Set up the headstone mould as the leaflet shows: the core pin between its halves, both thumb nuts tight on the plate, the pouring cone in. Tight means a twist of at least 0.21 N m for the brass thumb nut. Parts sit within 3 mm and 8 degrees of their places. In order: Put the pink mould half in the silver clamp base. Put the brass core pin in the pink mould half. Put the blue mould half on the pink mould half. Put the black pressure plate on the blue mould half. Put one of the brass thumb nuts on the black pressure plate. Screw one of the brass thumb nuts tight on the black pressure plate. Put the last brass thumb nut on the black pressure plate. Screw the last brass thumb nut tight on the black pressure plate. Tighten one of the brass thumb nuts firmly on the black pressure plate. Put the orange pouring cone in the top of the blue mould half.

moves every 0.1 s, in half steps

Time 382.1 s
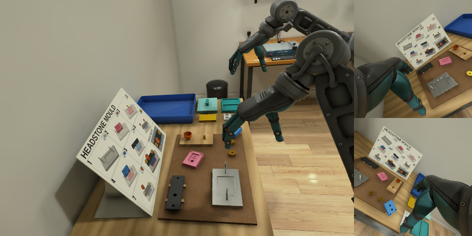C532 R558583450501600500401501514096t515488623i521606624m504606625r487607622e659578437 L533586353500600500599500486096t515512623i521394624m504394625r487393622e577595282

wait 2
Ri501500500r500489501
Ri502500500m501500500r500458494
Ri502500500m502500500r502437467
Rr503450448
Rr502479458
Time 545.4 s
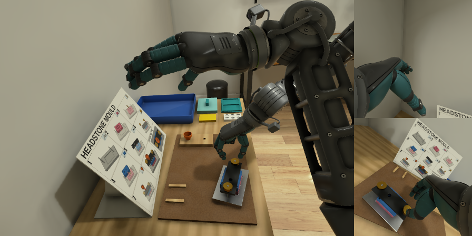C532 R529629385500600500402500519037t515521624i524573626m506573625r490540566e623584441 L487535337422557526560557556096t515512623i521394624m504394625r487393622e555584272

hold
hold
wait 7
R497496482500508500500t500489500i500511500m500511500
R494494464500518500500t500483500i500517500m500517500
R490494453500524500500
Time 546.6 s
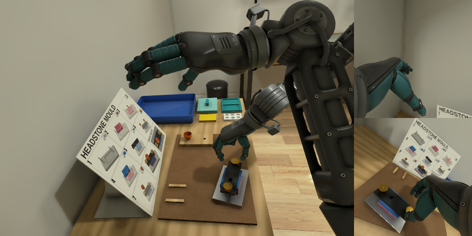C532 R528628382500600500403501525058t515510625i524584626m506584625r490540566e621587437 L487535337422557526560557556096t515512623i521394624m504394625r487393622e555584272

R491494455502526501500
R491494464502520501500
R495496472500512500500
R496498486500506500500
hold
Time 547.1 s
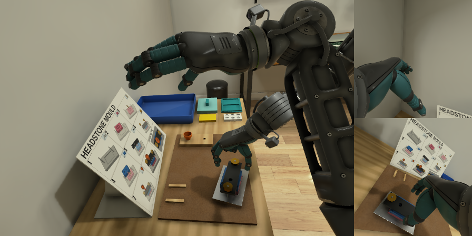C532 R527627373500600500408500539073t515502624i524591626m506591625r490540566e616594425 L487535337422557526560557556096t515512623i521394624m504394625r487393622e555584272

hold
hold
hold
R500518500e502498504
R500536500e505498504
R502546501
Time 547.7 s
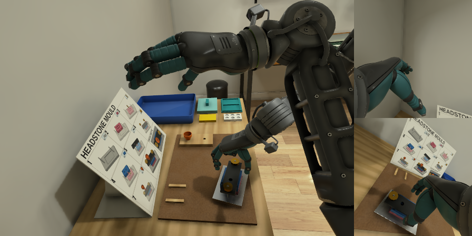C532 R526632373500600500408500539073t515502624i524591626m506591625r490540566e616593426 L487535337422557526560557556096t515512623i521394624m504394625r487393622e555584272

R502548501
R500544500
R498534499
R500524500
R500516500
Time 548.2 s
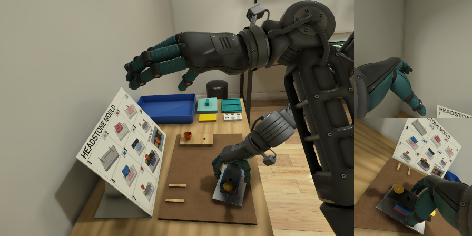C532 R527641373500600500408500539073t515502624i524591626m506591625r490540566e618594425 L487535337422557526560557556096t515512623i521394624m504394625r487393622e555584272

R499508502
hold
hold
hold
Rt500505500i500497500m500495500
hold
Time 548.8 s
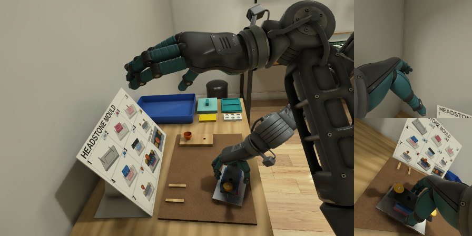C532 R526642373500600500408500539069t515505624i524589626m506588625r490540566e618594424 L487535337422557526560557556096t515512623i521394624m504394625r487393622e555584272

Rt500505500i500497500m500495500
Rt500505500i500497500m500495500
Ri500497500m500495500
Rt500504500i500497500m500495500
Rt500504500i500496500m501500500
